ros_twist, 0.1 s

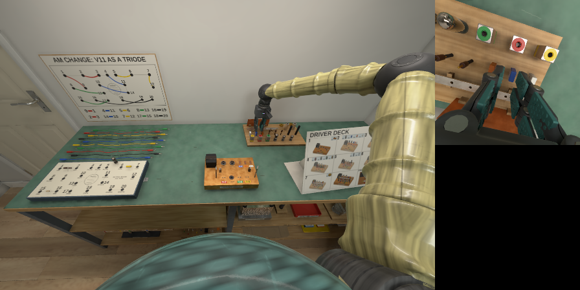R 830 -418 78, -1 0 -100, 17 99 0, 22. Base. Camera 130 -17 679, 69 -13 -71, -19 -98 0

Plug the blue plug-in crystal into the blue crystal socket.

twist: {linear: {x: -0.010, y: 0.024, z: -0.088}, angular: {x: 0.01, y: 0.01, z: -0.09}}
gripper: {position: 0.022}
cmd_vel: {linear: {x: 0.000, y: 0.000}, angular: {z: 0.00}}
